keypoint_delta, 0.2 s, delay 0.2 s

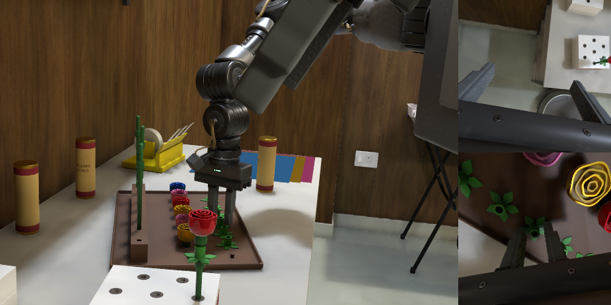R 7 427 1166, 0 100 0, -87 0 50, 26. L 34 42 385, -48 87 13, 27 0 96, 110. Base. Camera 451, 1 24 97, 100 -6 0

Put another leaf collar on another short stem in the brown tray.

R500500500488500507513500492 L500500500 B500500500
